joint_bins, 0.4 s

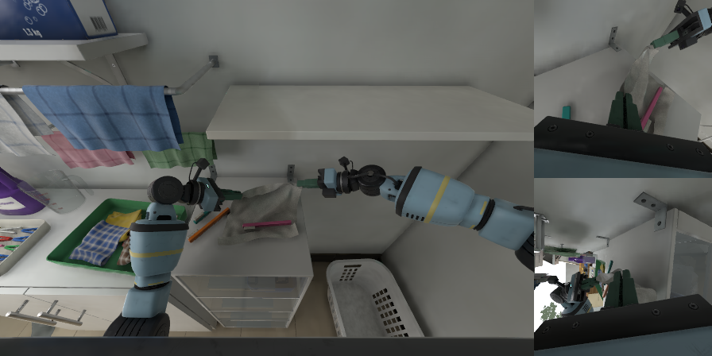R joints 88 47 -89 90 -45 25 -3, 583 -117 969, 36 83 -42, 27 -52 -81, 2. L joints 39 2 -1 105 50 -88 145, 536 96 965, 40 -75 -53, -84 -53 13, 3. Torso joints 473. Base. Head 0 43. Camera 151 0 1398, 73 0 -68, 0 -100 0

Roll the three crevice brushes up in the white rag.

129 119 122 111 137 126 152 13 134 125 128 109 120 136 131 0 128 128 128 128 128 128
